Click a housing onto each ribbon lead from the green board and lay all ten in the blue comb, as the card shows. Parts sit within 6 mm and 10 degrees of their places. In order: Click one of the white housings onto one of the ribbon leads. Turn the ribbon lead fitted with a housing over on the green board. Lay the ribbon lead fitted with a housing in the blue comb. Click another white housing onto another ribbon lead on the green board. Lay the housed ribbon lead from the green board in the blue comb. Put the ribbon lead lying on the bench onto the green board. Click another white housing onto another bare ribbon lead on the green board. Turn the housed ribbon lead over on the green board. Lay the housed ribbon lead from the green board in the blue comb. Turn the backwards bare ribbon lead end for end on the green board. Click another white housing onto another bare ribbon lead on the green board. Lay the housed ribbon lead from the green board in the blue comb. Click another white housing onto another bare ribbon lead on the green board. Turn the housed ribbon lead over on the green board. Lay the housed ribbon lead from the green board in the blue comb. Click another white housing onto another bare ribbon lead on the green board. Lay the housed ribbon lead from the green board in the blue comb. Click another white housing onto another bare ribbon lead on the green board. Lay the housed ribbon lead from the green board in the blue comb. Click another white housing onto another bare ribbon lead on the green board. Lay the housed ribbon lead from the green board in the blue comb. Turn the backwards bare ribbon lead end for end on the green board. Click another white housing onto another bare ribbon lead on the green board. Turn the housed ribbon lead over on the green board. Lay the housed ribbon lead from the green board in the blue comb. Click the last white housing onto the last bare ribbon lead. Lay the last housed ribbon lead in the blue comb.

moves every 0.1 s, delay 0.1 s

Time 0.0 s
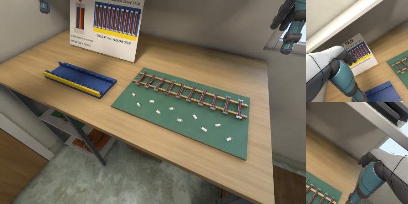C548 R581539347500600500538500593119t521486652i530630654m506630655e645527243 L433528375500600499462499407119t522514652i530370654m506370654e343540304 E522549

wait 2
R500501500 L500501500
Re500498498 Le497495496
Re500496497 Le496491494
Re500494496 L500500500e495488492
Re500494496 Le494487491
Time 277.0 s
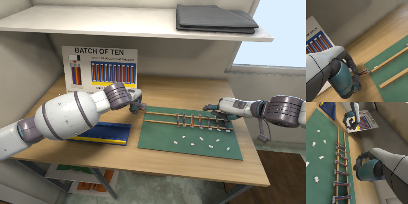C544 R577630361510590542420482557000t544596617i540636649m507550580e663536249 L476644380502600508493508401000t524455633i528430635m509444579e375598292 E500546

L521497493500465501500e553525521
L522498493500465501500e558523520
L521498493500466501500e558520518
L516499494500475502500
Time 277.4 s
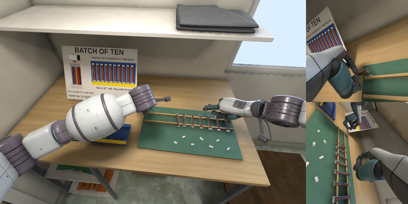C544 R577630361510590542420482557000t544596617i540636649m507550580e663536249 L485642377499600508540508409000t524455633i528430635m509444579e396607299 E500546

L510500496500485502500
L506500498499491502500
L505500499499492501500
L505500499500492501500
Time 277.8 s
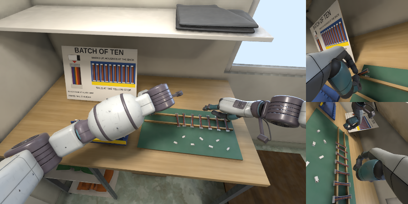C544 R577630361510590542420482557000t544596617i540636649m507550580e663536249 L489642375496600507559508419000t524455633i528430635m509444579e406610301 E500546

L505501498500492501500
L510500498500493500500e507483516
L509500499500493500500e496453534
L506499499500489500500e495433544
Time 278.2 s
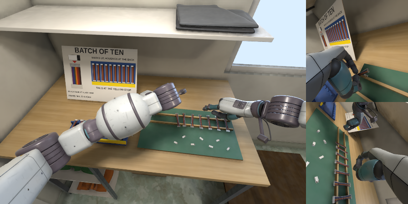C544 R577630361510590542420482557000t544596617i540636649m507550580e663536249 L492642375495600507567508426000t524455633i528430635m509444579e408603308 E500546

L506501497499484500500e506429544
L510500496499482500500e518432540
L513500496498480500500e528440534
L516501495498474500500e540445530
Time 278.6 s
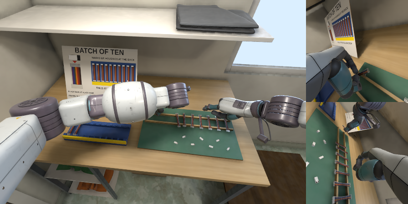C544 R577630361510590542420482557000t544596617i540636649m507550580e663536249 L495643373493600507581509443000t524455633i528430635m509444579e414577324 E500546

L520501494498469500500e549452525
L524503494499470500500e551465517
L526507493499475500500e547480510
L522512494498485500500e536487506
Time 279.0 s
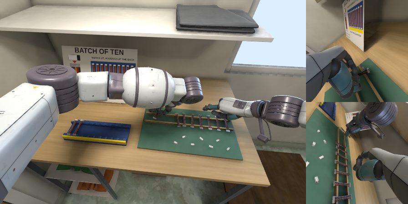C544 R577630361510590542420482557000t544596617i540636649m507550580e663536249 L503644371492600503597509479000t524455633i528430635m509444579e433562331 E500546

L515514496e523490503
L507512498e513490502
L502508499e507492501
L500506500e502496501
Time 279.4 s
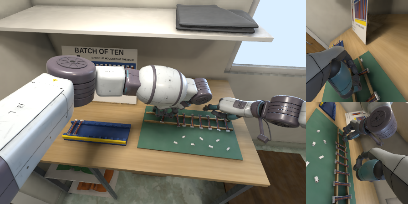C544 R577630361510590542420482557000t544596617i540636649m507550580e663536249 L508649369491600501599509488000t524455633i528430635m509444579e441559333 E500546

L500504501
hold
hold
hold
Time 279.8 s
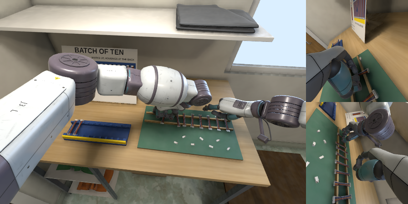C544 R577629361510590543420482557000t544596617i540636649m507550580e663536248 L508650369491600501599509488000t524455633i528430635m509444579e441558333 E500546

hold
Lt500498499i500502499
Lt501500500i500501500
Lt500501500i500499500
hold
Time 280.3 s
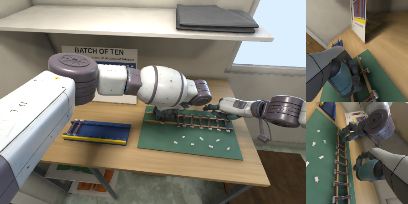C544 R577629361510590542420482557000t544596617i540636649m507550580e663536248 L508650369491600501599509487000t525455633i527430635m509444579e441558333 E500546

Lt500502500i500498500
Lt499504500i499495500m500501506
Lt500507500i499492500m500502509
Li499493500m500502509
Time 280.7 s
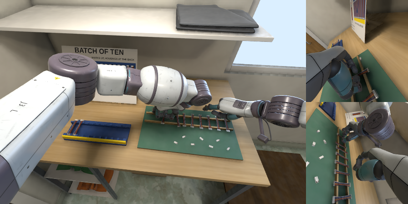C544 R577629361510590542420482557000t544596617i540636649m507550580e663536248 L508650369491600501599509487004t524459633i527425635m509446584e441558333 E500546

Lm500500507
Lm500499505
hold
L500502500m500500502
